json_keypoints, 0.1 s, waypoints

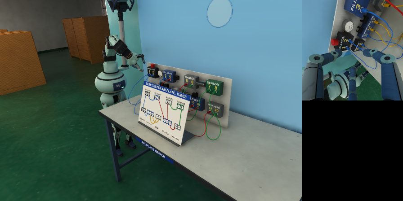R 596 -104 361, -10 71 -70, -15 -70 -69, 60, tips 0 -38 147, 33 19 146, -33 19 147. Base. Camera 1738 -1032 738, -68 60 -41, 68 73 -7
{"arm": {"points": [607.5, -189.0, 445.3, 602.0, -75.6, 389.3, 589.9, -132.0, 333.7], "thumb": [0.0, -38.0, 146.7], "index": [33.1, 19.1, 146.3], "middle": [-32.9, 19.0, 146.6]}, "base": [0.0, 0.0, 0.000]}

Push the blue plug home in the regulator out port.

{"arm": {"points": [608.6, -191.7, 448.4, 601.7, -78.6, 392.2, 590.5, -135.0, 336.8], "thumb": [0.0, -38.4, 146.7], "index": [33.5, 19.1, 146.3], "middle": [-32.6, 18.7, 146.5]}, "base": [0.0, 0.1, 0.001]}
